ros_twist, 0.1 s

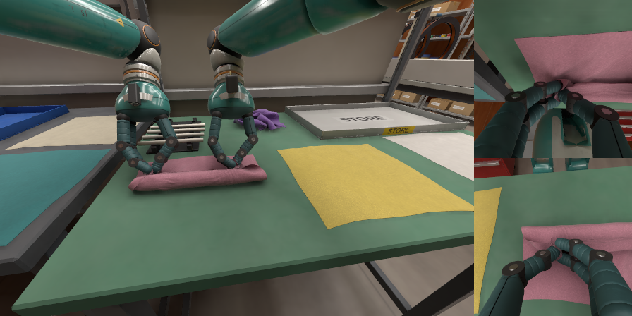R 469 -53 26, -60 0 -80, 1 100 -1, 0, tips 0 1 143, 12 11 146, -12 12 145. L 466 108 30, -60 -1 -80, -1 -100 2, 0, tips 0 15 144, 12 2 144, -12 4 144. Base. Head -9 31. Camera 197 -13 200, 84 -13 -52, -15 -99 0

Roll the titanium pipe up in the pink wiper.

right_twist: {linear: {x: 0.002, y: -0.002, z: -0.005}, angular: {x: 0.00, y: 0.00, z: 0.00}}
right_gripper: {position: 0.000}
right_thumb: {thumb_x: 0.000, thumb_y: 0.000, thumb_z: 0.000}
right_index: {index_x: 0.000, index_y: 0.000, index_z: 0.000}
right_middle: {middle_x: 0.000, middle_y: 0.000, middle_z: 0.000}
left_twist: {linear: {x: 0.010, y: 0.000, z: -0.008}, angular: {x: 0.00, y: 0.00, z: 0.00}}
left_gripper: {position: 0.000}
left_thumb: {thumb_x: 0.000, thumb_y: 0.000, thumb_z: 0.000}
left_index: {index_x: 0.000, index_y: 0.000, index_z: 0.000}
left_middle: {middle_x: 0.000, middle_y: 0.000, middle_z: 0.000}
cmd_vel: {linear: {x: 0.000, y: 0.000}, angular: {z: 0.00}}
head: {pan: 0.00, tilt: 0.00}
